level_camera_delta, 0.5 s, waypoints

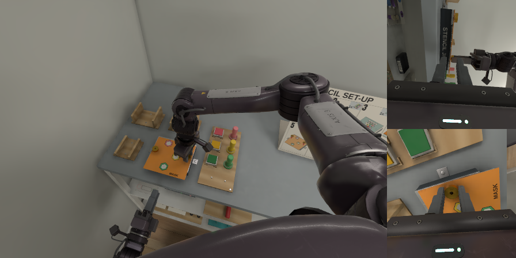R -23 640 355, 0 100 0, -48 0 -88, 26. L -139 660 208, 27 -1 96, 0 -100 -1, 18. Base. Head -18 52. Camera 1553, 0 79 61, 100 0 0

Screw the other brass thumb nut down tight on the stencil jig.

R499500501500619500510 L500500500500500500500 B500500500
